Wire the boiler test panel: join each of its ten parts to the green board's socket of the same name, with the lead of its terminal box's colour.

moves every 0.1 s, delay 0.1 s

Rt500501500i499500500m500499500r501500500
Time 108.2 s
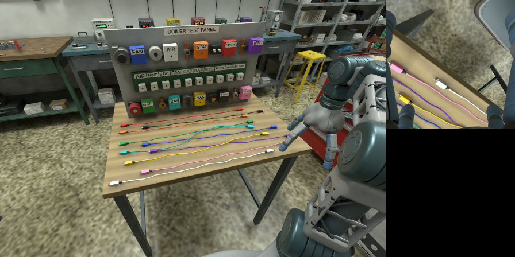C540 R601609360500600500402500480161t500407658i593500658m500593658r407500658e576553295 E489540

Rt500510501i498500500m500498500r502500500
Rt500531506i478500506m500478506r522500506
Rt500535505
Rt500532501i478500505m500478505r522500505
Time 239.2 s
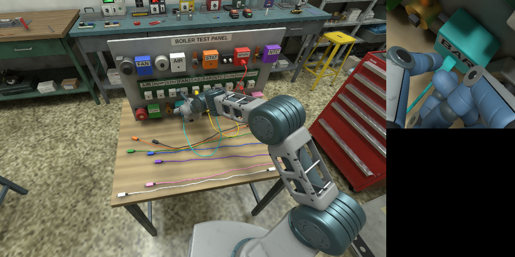C550 R492658410466578553594526522000t500474658i477500598m500485634r500500650e551576323 E509550

R500500497
R501500497
hold
hold
Rt500494498r504500498
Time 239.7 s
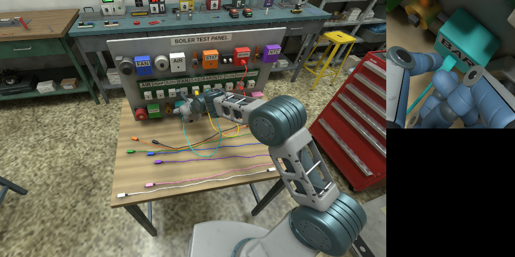C550 R492658409466577554594526521000t500474658i477500598m500485634r500500649e551576321 E509550

Rt500486497r505500497
Rt500488495r505500497
Rt500484497r504500497
Rt500493502r503500498
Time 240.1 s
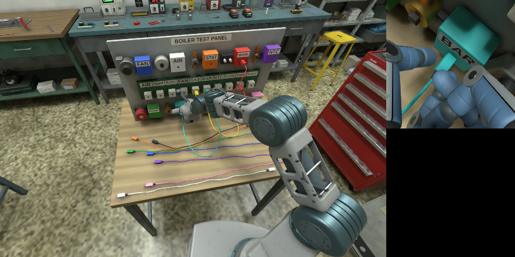C550 R492658409467577554594526521004t500462654i477500598m500485634r499500651e551576321 E509550

Rt500499504
Rt500505503
hold
hold
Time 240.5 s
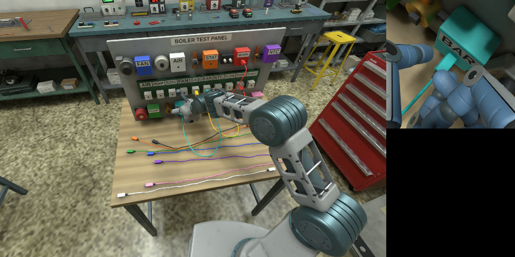C550 R492658409467577554594526521008t500458657i477500598m500486635r499500651e551576321 E509550

hold
R500491495500498500500
R500481489500494500500
R497474480501488500500e514488485
R491475474501484500500e514489484
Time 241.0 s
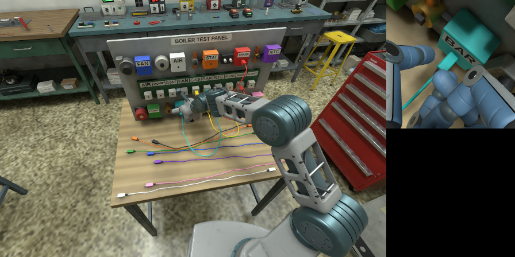C550 R492654407465577553593526524006t500461657i477500598m500486635r499500651e553573319 E509550

R482484473500481500500
R472494475500480500500
R465503480500480500500
R460506483500480500500
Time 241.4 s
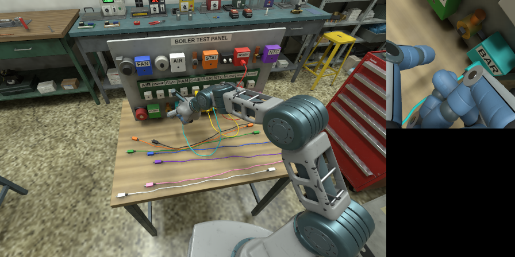C550 R484648396452577543584526548006t500461657i477500598m500486635r499500651e556570315 E509550

R459508487500480500500
R458508490500481501500
R458510493500481501500
R457511494500480501500
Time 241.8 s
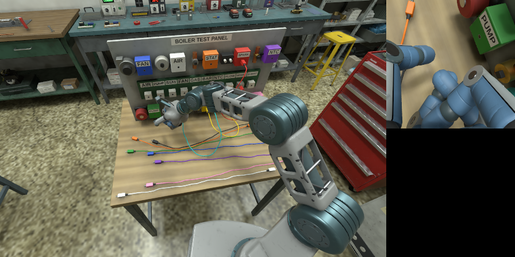C550 R469650390443577530570525567006t500461657i477500598m500486635r499500651e549575321 E509550

R457513495501480501500e474526528
R457514496501481501500e472527527
R459518497500481501500e470528529
R461521497500481501500e468531530
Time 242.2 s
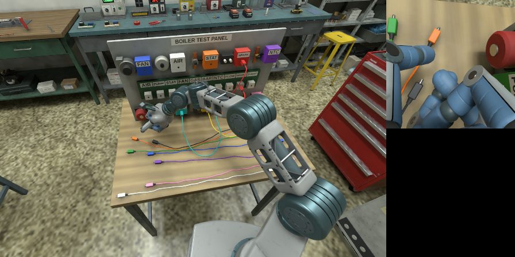C550 R449656387436576511545525586006t500461657i477500598m500486635r499500651e538584333 E509550

R468521498500486501500
R477517497500492501500
R488509498
hold
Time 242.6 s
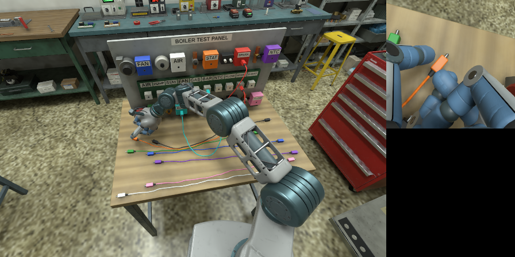C550 R435664385435576497525526593006t500461657i477500598m500486635r499500651e527595342 E509550

R501500501
hold
hold
R500508500500499500500
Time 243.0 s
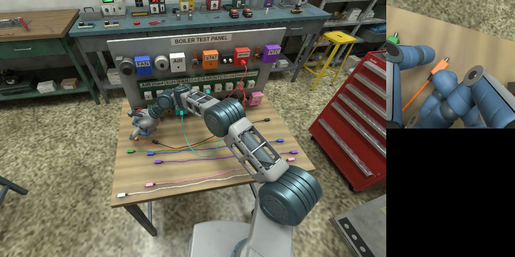C550 R434665385434575497525526593006t500461657i477500598m500486635r499500651e526596343 E509550

R501515500500498500500
R500519500
R499517499
R500511499
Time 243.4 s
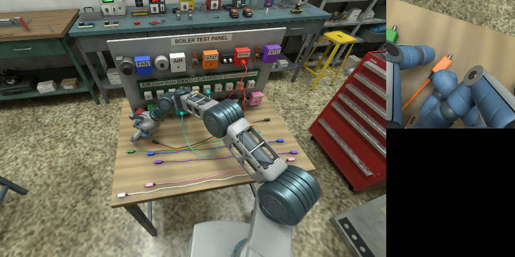C550 R434670385435575496523526594006t500461657i477500598m500486635r499500651e525598344 E509550

hold
hold
Rt500513503
Rt500516501
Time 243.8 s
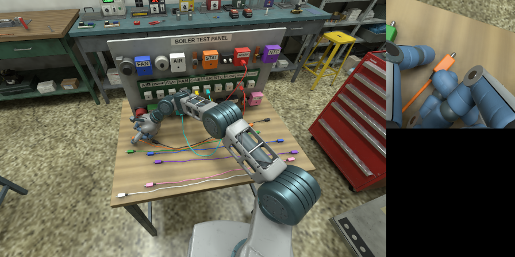C550 R434672385434575496523526594006t500461657i477500598m500486635r499500651e525600344 E509550

Rt500525494
Rt500530486
Rt500532482
Rt500532482r506500496
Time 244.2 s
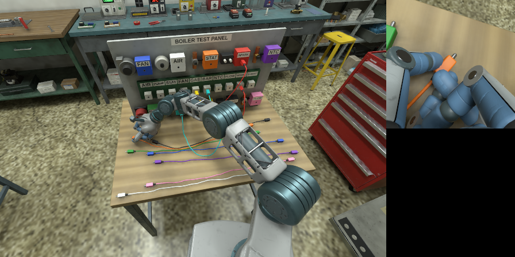C550 R434672385434575496523526594000t500474659i477500598m500486635r499500651e525600344 E509550

Rr508500494
Rt500531482r511500491
Rr513500490
Rr514500488
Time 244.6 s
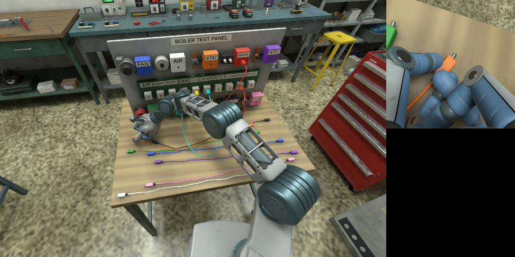C550 R434672385434575496523526594000t500474658i477500598m500486635r499500650e525600344 E509550

Rr516500487
hold
hold
R508494502501502500500
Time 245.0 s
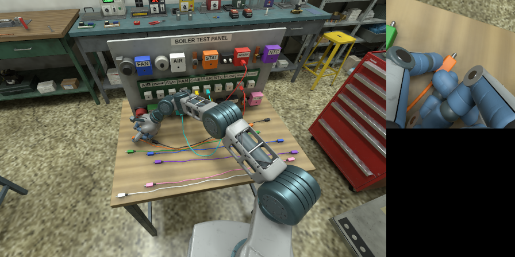C550 R434673385434575496523526594000t500474658i477500598m500485634r500500650e525600344 E509550

R517486504501506499500
R526476504500512500500
R530473503499516500500e528474477
R531472502500519499500
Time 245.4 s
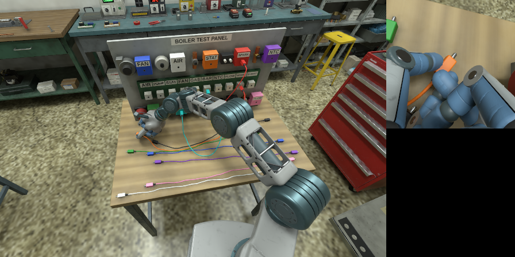C550 R442666386434575504535526590000t500474658i477500598m500485634r500500650e530594340 E509550

R530471500500519499500
R529470499500519499500
R530470500499520499500
R530471500499520499500
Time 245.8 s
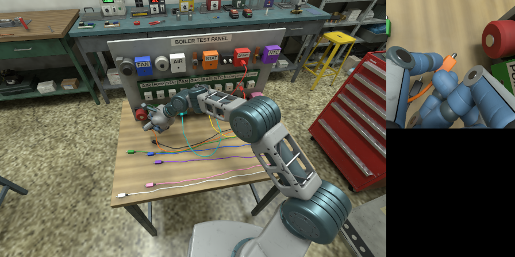C550 R454654387439576522559525577000t500474658i477500598m500485634r500500650e541582328 E509550

R529471502500519499500
R528471504500519499500
R528472507499520500500
R528474510499520500500
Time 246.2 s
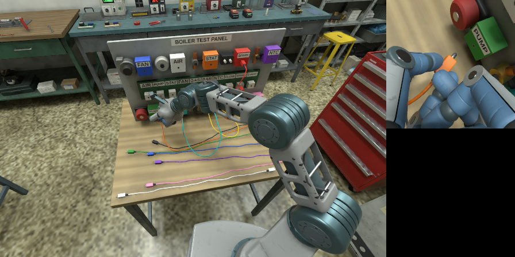C550 R467642389447576538578526557000t500474658i477500598m500485634r500500650e548571316 E509550

R527475513500519499500
R525478518500519499500e503495492
R523482522499519499500e499500499
R519489523499514500500
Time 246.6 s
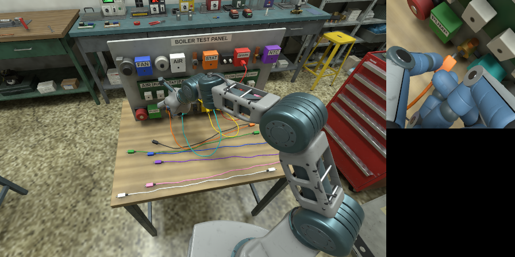C550 R479632395460577550591526533000t500474658i477500598m500485634r500500650e552566310 E509550

R514494521500509500500
R509498513
hold
hold
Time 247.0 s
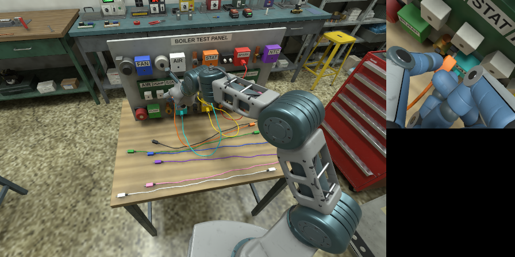C550 R484629402466577554594526522000t500474658i477500598m500485634r500500650e551566312 E509550

hold
hold
R499500505500501500500
R498500509
R498500510
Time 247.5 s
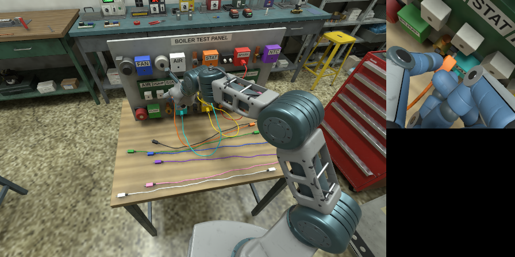C550 R484629403466577554594526522000t500474658i477500598m500485634r500500650e551566313 E509550

R500500509
R500499507
R500500507
hold
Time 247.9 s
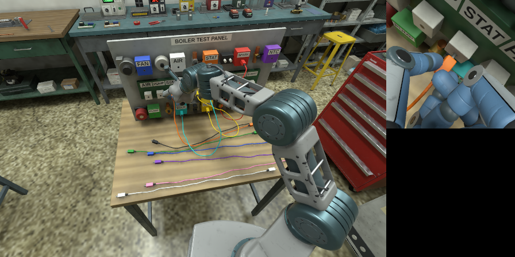C550 R483629406466577554594526522000t500474658i477500598m500485634r500500650e550568316 E509550

R501500505
hold
hold
R501500507
R501500509
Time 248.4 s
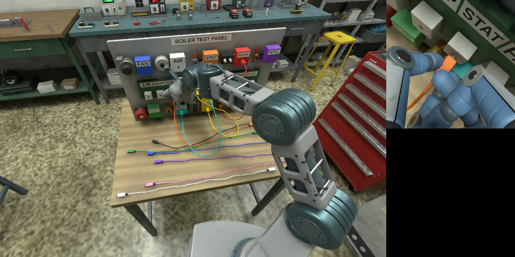C550 R483629407466577554594526522000t500474658i477500598m500485634r500500650e550568316 E509550

R501501510
R501502510
R501502510
R502502510
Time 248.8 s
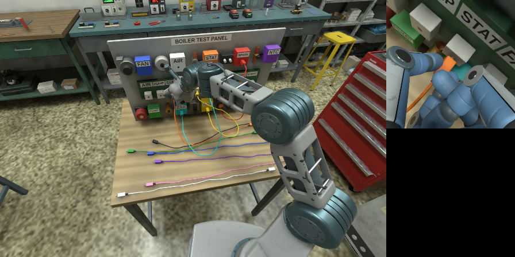C550 R483629408466577554594526523000t500474658i477500598m500485634r500500649e549568318 E509550

R502502509
R503501508
hold
R503501509
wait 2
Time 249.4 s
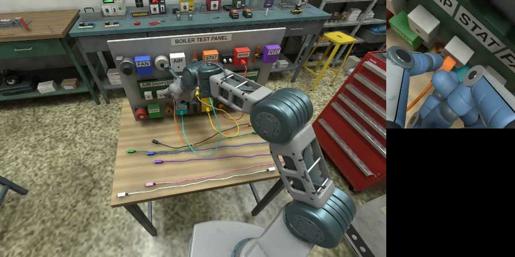C550 R483629409466577553594526523000t500474658i477500598m500485633r500500649e549568318 E509550

R502501503
R500500498
R500500497
hold
hold
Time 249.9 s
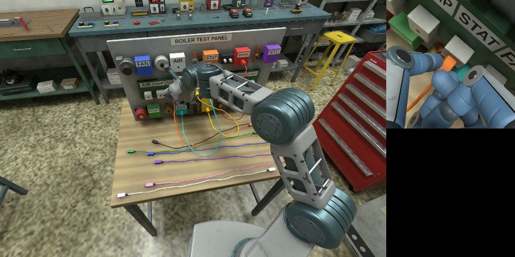C550 R483629408466577554594526522000t500474658i477500598m500485633r501500649e549568316 E509550

hold
hold
hold
hold
Rt500502496r502500499
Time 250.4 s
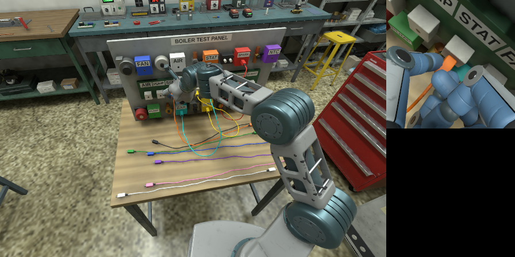C550 R483629408466577554594526521000t500474658i477500598m500484633r501500649e549568316 E509550

Rt500486497
Rt500488496
Rt500486496
Rt500491501r503500498
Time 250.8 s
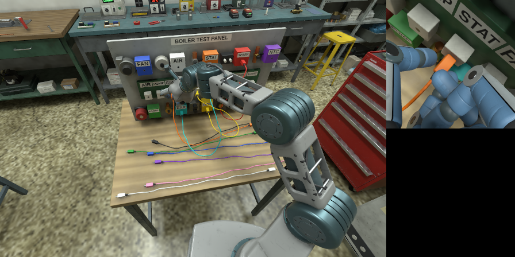C550 R483629408467577554594526521003t500463654i477500598m500485634r499500650e549568317 E509550

Rt500498503
Rt500503504
Rr503500498
hold
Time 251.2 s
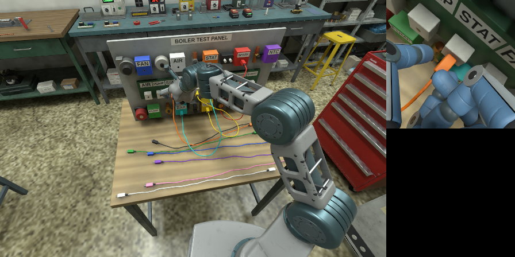C550 R483629408466577554594526521007t500459657i477500598m500485634r499500651e549568316 E509550

hold
hold
R507491495
R516482490500502500500
R531477487500507500500
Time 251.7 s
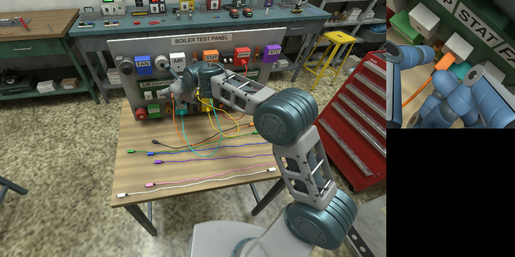C550 R485627406467577554594526521006t500461657i477500598m500485634r499500651e550567315 E509550

R543479487500513500500
R550483487500516500500
R553486487500517499500
R554489488500517499500
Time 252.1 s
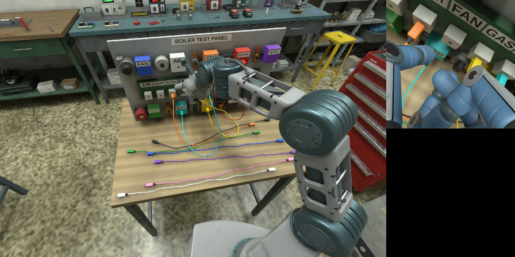C550 R503619401477576560596526504006t500461657i477500598m500486635r499500651e559560305 E509550

R553491488500517499500
R553493487500517499500e516494477
R553494486500517500500e516495477
R554496486500517500500e515495479
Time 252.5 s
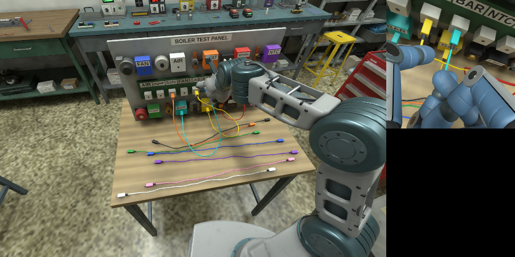C550 R526615396492576564595526481006t500461657i477500598m500486635r499500651e567556295 E509550

R553499486499517499500
R553503486499517499500
R552506487500517499500
R552512488500517499500
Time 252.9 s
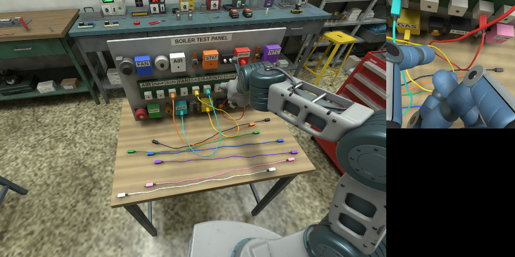C550 R549615390508576564587526458006t500461657i477500598m500486635r499500651e573554286 E509550

R550518491500517500500
R546526495500517500500
R542533499500517499500
R535541505500517499500
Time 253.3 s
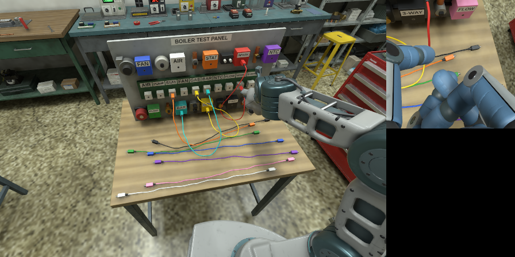C550 R569624386524576560574526438006t500461657i477500598m500486635r499500651e576554284 E509550

R528545509500517499500
R520549514500517499500e485523536
R512550517500516499500e482529540
R504551520500516500500
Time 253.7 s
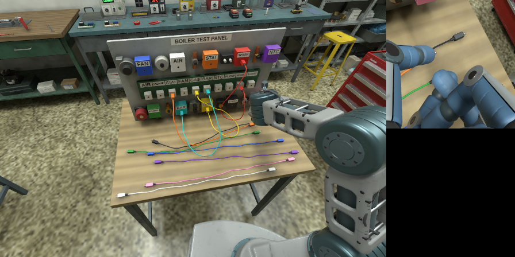C550 R581643391539576552557525422006t500461657i477500598m500486635r499500651e572560295 E509550

R498549522501516500500
R494542520501511499500
R492531515501505499500
R494516508501502500500
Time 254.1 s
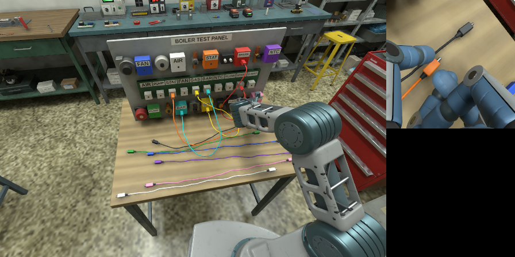C550 R581662398548575544541525412006t500461657i477500598m500486635r499500651e564573313 E509550

hold
hold
hold
hold
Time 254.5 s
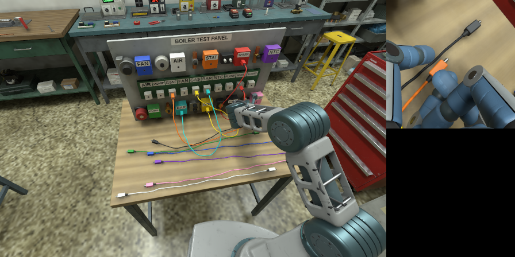C550 R580665400549575544540526412006t500461657i477500598m500486635r499500651e561577317 E509550

R499508501
R498515501
R498519501499500500500
R499517500
